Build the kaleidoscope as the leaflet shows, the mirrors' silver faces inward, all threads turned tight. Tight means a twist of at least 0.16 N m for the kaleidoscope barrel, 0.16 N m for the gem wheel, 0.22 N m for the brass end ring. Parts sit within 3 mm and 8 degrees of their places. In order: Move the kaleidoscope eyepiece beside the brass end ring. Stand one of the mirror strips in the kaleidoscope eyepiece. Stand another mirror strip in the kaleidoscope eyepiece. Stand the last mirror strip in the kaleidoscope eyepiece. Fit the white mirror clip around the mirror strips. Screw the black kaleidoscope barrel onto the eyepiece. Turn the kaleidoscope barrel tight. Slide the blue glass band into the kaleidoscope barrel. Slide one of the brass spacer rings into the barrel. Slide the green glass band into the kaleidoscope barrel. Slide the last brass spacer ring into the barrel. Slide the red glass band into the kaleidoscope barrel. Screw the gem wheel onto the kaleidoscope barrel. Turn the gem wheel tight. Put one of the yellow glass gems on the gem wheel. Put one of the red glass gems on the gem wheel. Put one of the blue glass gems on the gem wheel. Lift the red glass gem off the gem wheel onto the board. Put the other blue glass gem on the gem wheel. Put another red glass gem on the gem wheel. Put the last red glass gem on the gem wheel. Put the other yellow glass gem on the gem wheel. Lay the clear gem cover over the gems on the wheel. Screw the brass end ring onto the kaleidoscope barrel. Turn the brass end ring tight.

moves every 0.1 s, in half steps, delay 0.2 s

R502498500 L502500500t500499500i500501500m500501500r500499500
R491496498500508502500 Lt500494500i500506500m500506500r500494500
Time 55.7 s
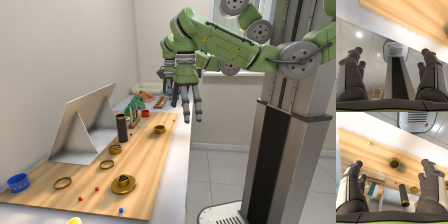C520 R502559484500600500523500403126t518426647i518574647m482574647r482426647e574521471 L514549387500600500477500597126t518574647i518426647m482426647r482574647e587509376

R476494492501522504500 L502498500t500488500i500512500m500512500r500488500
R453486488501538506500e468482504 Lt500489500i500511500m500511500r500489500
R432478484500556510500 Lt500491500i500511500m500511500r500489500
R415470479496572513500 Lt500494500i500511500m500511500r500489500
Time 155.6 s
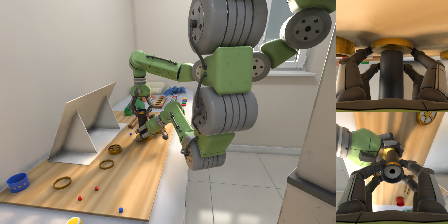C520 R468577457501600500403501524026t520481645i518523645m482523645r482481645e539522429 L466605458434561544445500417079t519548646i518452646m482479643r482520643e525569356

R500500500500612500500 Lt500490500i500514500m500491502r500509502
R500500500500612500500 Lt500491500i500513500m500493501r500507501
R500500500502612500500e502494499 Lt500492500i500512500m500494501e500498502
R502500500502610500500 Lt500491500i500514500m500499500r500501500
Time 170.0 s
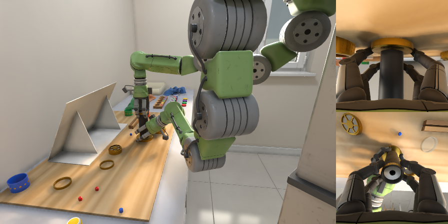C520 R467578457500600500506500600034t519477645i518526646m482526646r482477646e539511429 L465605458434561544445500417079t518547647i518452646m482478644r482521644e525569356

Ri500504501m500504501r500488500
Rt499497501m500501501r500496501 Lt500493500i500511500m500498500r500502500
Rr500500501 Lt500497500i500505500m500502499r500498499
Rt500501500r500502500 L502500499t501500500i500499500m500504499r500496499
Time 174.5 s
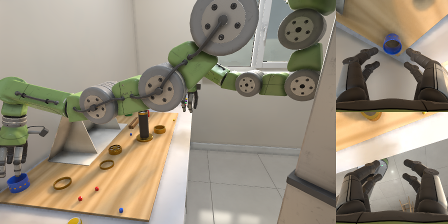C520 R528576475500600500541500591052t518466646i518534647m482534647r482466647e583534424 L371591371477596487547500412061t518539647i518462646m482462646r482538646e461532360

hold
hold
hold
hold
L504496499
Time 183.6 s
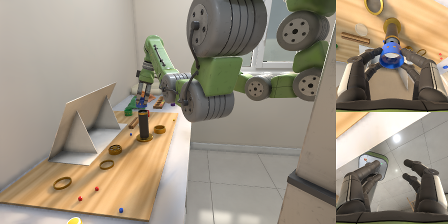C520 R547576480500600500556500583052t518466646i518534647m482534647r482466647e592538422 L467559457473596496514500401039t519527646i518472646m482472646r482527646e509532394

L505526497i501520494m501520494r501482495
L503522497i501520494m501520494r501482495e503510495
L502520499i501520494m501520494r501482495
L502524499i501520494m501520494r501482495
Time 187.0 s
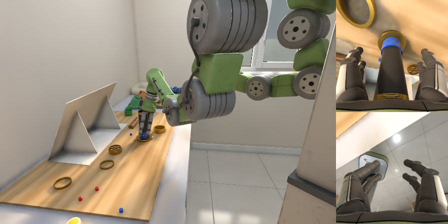C520 R547576480500600500556500583052t518466646i518534647m482534647r482466647e592538421 L468594457473596496514500401126t518574647i518427647m482426647r482573647e512549388

L500454498e499476506
L500426498
L500410498t500495501i500503500m500503500r500497500
L500410498t500490501i500509500m500509500r500492500
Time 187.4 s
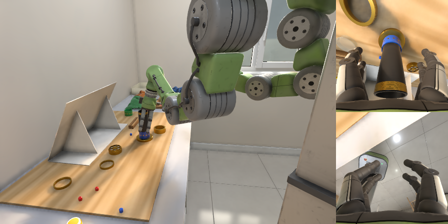C520 R547576480500600500556500583052t518466646i518534647m482534647r482466647e592537421 L468587457473596496514500401126t518574646i518426647m482426647r482573647e511545389

L499422496t500487501i500512500m500511500r500489500
L493446486500498500500t500490499i500511499m500511499r500490499
L480468471500494498500t500494499i500511499m500510499r500490499
R500498498 L461482447503490497500t500496500i500512500m500511500r500490500
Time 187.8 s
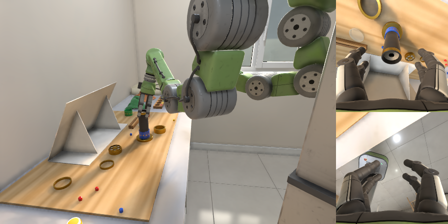C520 R547576480500600500556500583052t518466646i518534647m482534647r482466647e592537421 L468569456473596496514500401109t518562647i518437647m482437647r482563647e510537391

L444492425505486495500t500495500i500513500m500512500r500488500
L430502405506480493500t500494500i500513497m500513499r500488500
L423510395506476491500t500492500i500512492m500512494r500489495
L421518392504474491500t500492500i500507493m500511489r500488489
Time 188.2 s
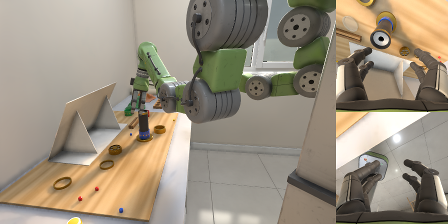C520 R547576480500600500556500583052t518466646i518534647m482534647r482466647e592537421 L458566444476597497523503403087t518555647i518452646m482451647r482550647e506538382

L421522392504474491500t500491498i500505493m500505493r500494493
L423526395504474491500t500491494i500503495m500503494r500496493
L423530395504474491500t500491491i500502497m500501498r500499497
L423534395504474491500t500495494r500499498
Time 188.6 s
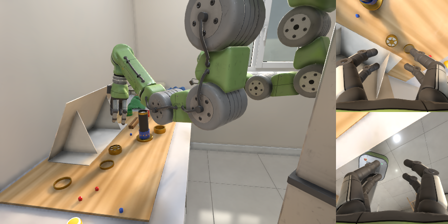C520 R547576480500600500556500583052t518466646i518534647m482534647r482466647e592537421 L441571420484599498542505409064t518544645i518463637m482463637r482537638e499542371

L424536397504474491500t500496496i500501500m500501500r500499500
L424542397502474492500t500498502i500505499m500505499r500494499
L427548400502474492500t500501500i500499500m500500499r500500499
L432554407502476492500t500500499i500501500m500501500r500499500
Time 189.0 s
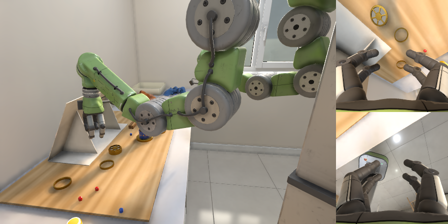C520 R547576480500600500556500583052t518466646i518534647m482534647r482466647e592537421 L424579398492600499559504419055t518536638i518465635m482465636r482535636e490546363

L440558418501480494500t500500496i500498500m500497500r500503500
L454556435501484496500t500499497
L470550456500490498500r500502500
L487538478500494500500i500499500
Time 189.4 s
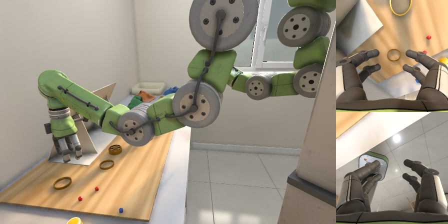C520 R547576480500600500556500583052t518466646i518534647m482534647r482466647e592537421 L409591379499600500572500430054t518536636i518466635m482466635r482534635e481548356

L498526493
L502514500
hold
hold
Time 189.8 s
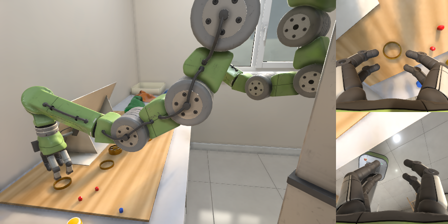C520 R547576480500600500556500583052t518466646i518534647m482534647r482466647e592537421 L406599374500600500575500434054t518535635i518465635m482464635r482535635e479550355

hold
hold
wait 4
L504498501
L506498501
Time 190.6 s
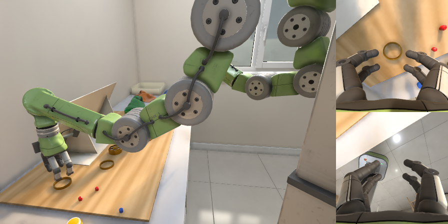C520 R547576480500600500556500583052t518466646i518534647m482534647r482466647e592537421 L406600374500600500575500433054t518535635i518465635m482464635r482535635e480550355

hold
hold
L502500499
L502516499
L503532497
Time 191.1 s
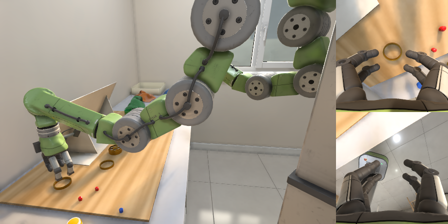C520 R547576480500600500556500583052t518466646i518534647m482534647r482466647e592537421 L406600375500600500575500433054t518535635i518465635m482464635r482535635e480550355

L503536497
L502532499
L502526499
L504522499t500498498i500503496m500503496r500497496
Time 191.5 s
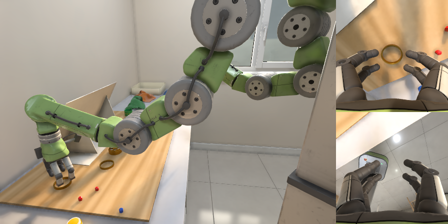C520 R547576480500600500556500583052t518466646i518534647m482534647r482466647e592537421 L406606374500600500575500433054t518535635i518465635m482464635r482535635e481552355

L504516499t500495496i500505496m500505496r500495496
L502508500m500505497r500495497
L502504500i500504499m500505499r500496499
Lt500499499r500496499
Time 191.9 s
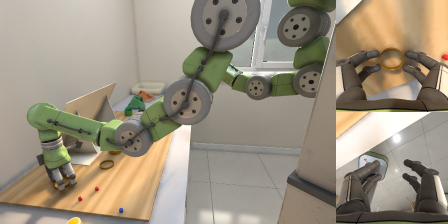C520 R547576480500600500556500583052t518466646i518534647m482534647r482466647e592537421 L406611374500600500575500433047t518532632i518468632m482468631r482532631e481553355

L504502499t500498499i500506499m500501499r500498499
Lt500501501i500502499m500502499r500498499
L502500499t500499501i500505498m500506498r500494498
Lt500497500i500507497m500509497r500491497
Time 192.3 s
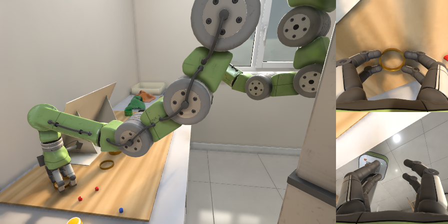C520 R547576480500600500556500583052t518466646i518534647m482534647r482466647e592537421 L406612374500600500575500433043t518530631i518471631m482470631r482530631e481553355

L502494500m500508498
L502488500m500507498
L502482499
L502482499
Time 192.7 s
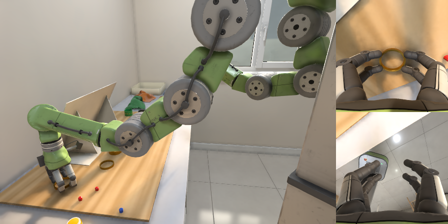C520 R547576480500600500556500583052t518466646i518534647m482534647r482466647e592537421 L406611374500600500575500433042t518531632i518472630m482472630r482529630e481553355

L502482500t500496499
L500484500
L502490499
L502494499
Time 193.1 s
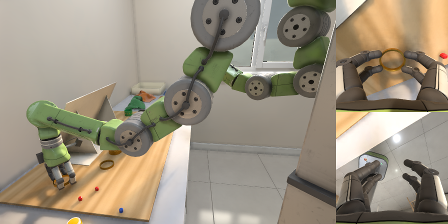C520 R547576480500600500556500583052t518466646i518534647m482534647r482466647e592537421 L406608374500600500575500433042t518531632i518472630m482472630r482529630e481552355

hold
hold
hold
L508480502
L515458506500502500500
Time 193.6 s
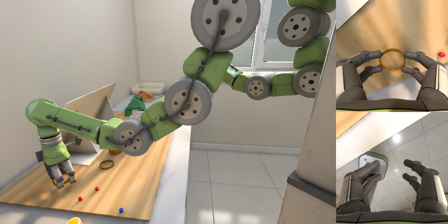C520 R547576480500600500556500583052t518466646i518534647m482534647r482466647e592537421 L406607374500600500575500433042t518531632i518472630m482472630r482529630e481552355

L527436515500506500500
L541420524500508500500
L557410538500510500500
L567408555499514498500
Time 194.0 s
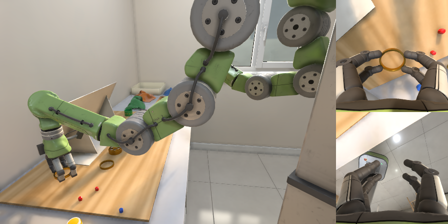C520 R547576479500600500556500583052t518466646i518534647m482534647r482466647e592537421 L410597376499600500573500431042t518531632i518472630m482472630r482529630e484551355

L573416571499516498500
L577428580500516498500
L580440587500516498500
L581448592500518498500
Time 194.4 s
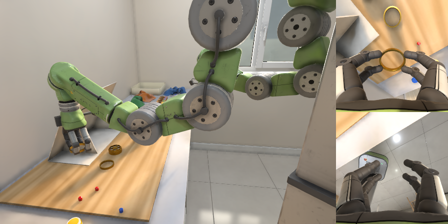C520 R547576480500600500556500583052t518466646i518534647m482534647r482466647e592537422 L425579389499600500565501424042t518531632i518472630m482472630r482529630e492543360

L580456595500520498500
L579464599500520498500
L577470605500518498500
L575476607500518498500
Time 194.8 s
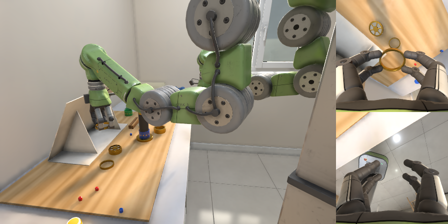C520 R547576480500600500556500583052t518466646i518534647m482534647r482466647e592537422 L442568409499600500554500416042t518531632i518472630m482472630r482529630e500533367

L573484608500518498500
L568490609500518498500
L562494608502516499500
L553498603502514500500t500496498i500506499r500492498
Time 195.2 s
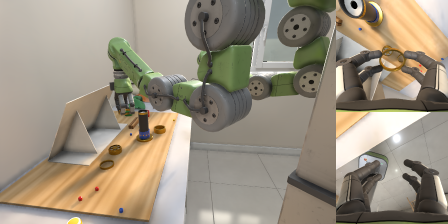C520 R547576480500600500556500583052t518466646i518534647m482534647r482466647e592537421 L458564433500600499542499409042t518531632i518472630m482472630r482529630e502529379

L537504587502512500500
L521508565502510499500
L508514537
L501518513
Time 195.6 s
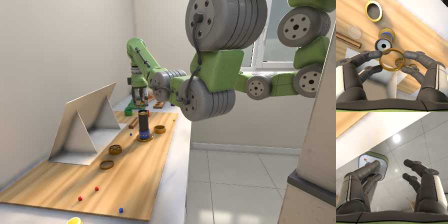C520 R547576480500600500556500583052t518466646i518534647m482534647r482466647e592537421 L467565454500600499533499405042t518530632i518472631m482472631r482529630e502528392

L498512500
L499502496
L501498496502500500500
hold
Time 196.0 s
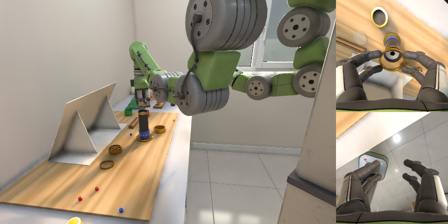C520 R547576480500600500556500583052t518466646i518534647m482534647r482466647e592537421 L468568458500600499531499405042t518530631i518472631m482472631r482529630e502531393

hold
hold
hold
hold
hold
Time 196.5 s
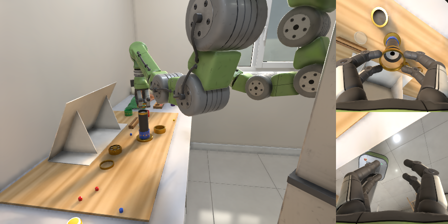C520 R547576480500600500556500583052t518466646i518534647m482534647r482466647e592537421 L468568457500600500531500405042t518530631i518472631m482472631r482529630e502531393

hold
L500498498
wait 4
L499498496
hold
hold
hold
L501512496
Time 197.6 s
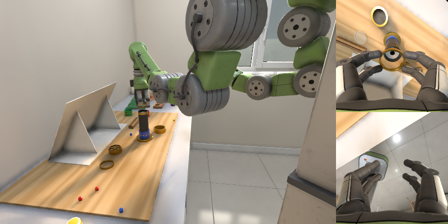C520 R547576480500600500556500583052t518466646i518534647m482534647r482466647e592537421 L468568457500600500531500405042t518530631i518472631m482472631r482529630e502531393

L501526494e503514497
L501528494e503512497
L501522496e502510499
L501520496e500508498
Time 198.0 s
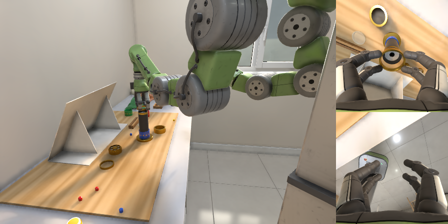C520 R547576480500600500556500583052t518466646i518534647m482534647r482466647e592537421 L468572457500600500531500405042t518530631i518472631m482472631r482529630e502533392

L500522498e502508499
L500534498e503514495
Re498498501 L500548498e503526497
L501556496
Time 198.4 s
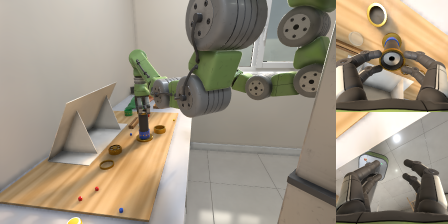C520 R547576480500600500556500583052t518466646i518534647m482534647r482466647e592537421 L468578457500600500531500405042t518530631i518472631m482471631r482529631e503536391

L501556496
L500550498
L500546498
L500532498
